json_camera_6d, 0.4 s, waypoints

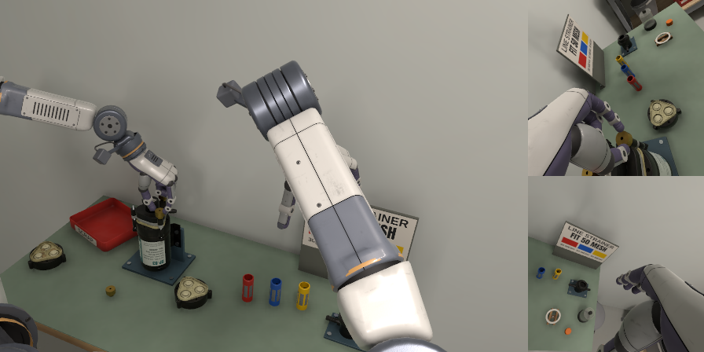R 67 42 717, -6 85 52, 67 -35 66, 96, tips 15 -12 123, 21 106 124, 4 106 125, -13 107 122, -28 104 102. L -242 72 1129, -7 85 52, -99 -12 7, 8, tips 15 -30 124, 20 -61 125, 7 -45 63, -10 -43 56, -22 -42 51. Camera 875, 6 -85 -52
{"right": {"position": [0.067, 0.042, 0.717], "rotation": [-0.743, -0.382, 0.550, 0.667, -0.351, 0.657], "gripper": 0.096, "thumb": [0.015, -0.012, 0.123], "index": [0.021, 0.106, 0.124], "middle": [0.004, 0.106, 0.125], "ring": [-0.013, 0.107, 0.122], "little": [-0.028, 0.104, 0.102]}, "left": {"position": [-0.242, 0.072, 1.129], "rotation": [-0.118, 0.506, -0.854, -0.991, -0.119, 0.066], "gripper": 0.008, "thumb": [0.015, -0.030, 0.124], "index": [0.020, -0.061, 0.125], "middle": [0.007, -0.045, 0.063], "ring": [-0.010, -0.043, 0.056], "little": [-0.022, -0.042, 0.051]}}

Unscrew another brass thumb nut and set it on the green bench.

{"right": {"position": [0.067, 0.042, 0.716], "rotation": [-0.743, -0.383, 0.549, 0.667, -0.351, 0.657], "gripper": 0.096, "thumb": [0.015, -0.012, 0.123], "index": [0.021, 0.106, 0.124], "middle": [0.004, 0.106, 0.125], "ring": [-0.013, 0.107, 0.122], "little": [-0.028, 0.104, 0.102]}, "left": {"position": [-0.242, 0.074, 1.129], "rotation": [-0.768, 0.289, -0.572, -0.638, -0.434, 0.637], "gripper": 0.007, "thumb": [0.014, -0.030, 0.123], "index": [0.020, -0.059, 0.124], "middle": [0.007, -0.045, 0.063], "ring": [-0.010, -0.043, 0.056], "little": [-0.021, -0.041, 0.051]}}
